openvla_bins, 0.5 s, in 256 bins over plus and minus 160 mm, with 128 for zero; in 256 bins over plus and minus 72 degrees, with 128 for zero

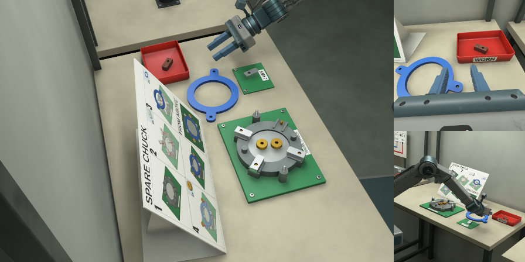R 54 -248 1317, -81 54 23, -30 -72 62, 42. Base. Camera 938, -6 -64 -77

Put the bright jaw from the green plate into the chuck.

201 139 112 141 143 94 98 128 128 128
